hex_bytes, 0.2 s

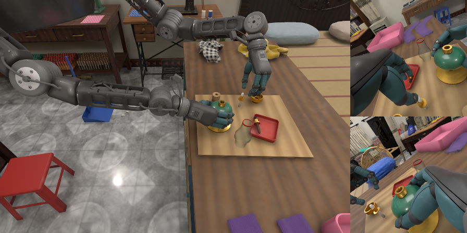R 150 459 494, 68 46 57, 64 -1 -76, 74, tips 16 1 124, 21 90 126, 4 90 125, -12 84 122. L 260 427 569, -15 98 -14, -24 10 97, 40, tips 15 -19 124, 23 -74 125, 6 -74 126, -10 -41 66. Base. Camera 541, -2 70 71, 100 2 0

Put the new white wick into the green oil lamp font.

80080080080080080064380080080080080080080080080080080080082A86881B75870F974944800800800800800800800800800800800800800800800
